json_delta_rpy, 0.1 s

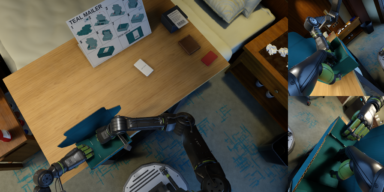R 475 -5 23, 16 -19 -97, 11 98 -17, 40, tips 15 19 124, 21 74 125, 4 75 125, -13 75 122, -28 77 109. L 449 141 49, 7 -29 -96, 2 96 -28, 38, tips 15 -24 124, 21 -77 125, 4 -76 125, -12 -73 122, -28 -75 109. Base. Camera 264 -67 1125, 25 -18 -95, -58 -81 1

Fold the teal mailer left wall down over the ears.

{"right": {"position": {"x": 0.0, "y": -0.3, "z": 0.0}, "grip": 0.56}, "left": {"position": {"x": 0.1, "y": 0.9, "z": -6.0}, "rotation": {"roll": 3.0, "pitch": 0.0, "yaw": -0.1}, "grip": 0.35}}
